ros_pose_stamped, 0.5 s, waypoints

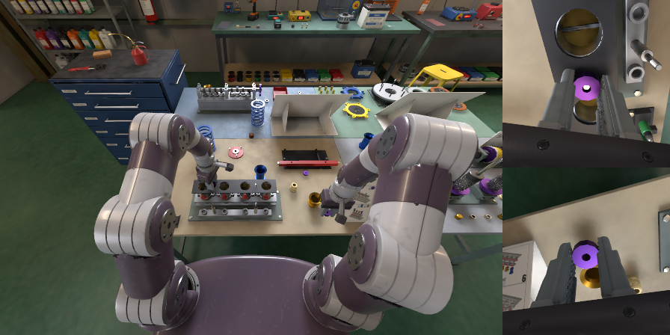R 326 -282 938, -1 0 -100, 7 100 0, 26. L 469 166 909, 0 1 -100, -95 31 0, 26. Base. Head 0 52. Camera 18 1 1604, 61 0 -79, 0 -100 0
right_pose: {position: {x: 0.3263, y: -0.2817, z: 0.9384}, orientation: {x: -0.036, y: -0.999, z: -0.001, w: 0.003}}
right_gripper: {position: 0.0262}
left_pose: {position: {x: 0.4693, y: 0.1662, z: 0.9088}, orientation: {x: -0.586, y: 0.810, z: 0.001, w: 0.003}}
left_gripper: {position: 0.0263}
base: {forward: 0.0000, left: 0.0000, turn_left: 0.000}
head: {pan: -0.001, tilt: 0.908}

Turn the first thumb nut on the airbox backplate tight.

right_pose: {position: {x: 0.3261, y: -0.2821, z: 0.9384}, orientation: {x: -0.036, y: -0.999, z: -0.001, w: 0.003}}
right_gripper: {position: 0.0162}
left_pose: {position: {x: 0.4674, y: 0.1654, z: 0.9078}, orientation: {x: -0.071, y: 0.997, z: 0.001, w: -0.001}}
left_gripper: {position: 0.0000}
base: {forward: -0.0001, left: 0.0000, turn_left: 0.000}
head: {pan: 0.001, tilt: 0.908}
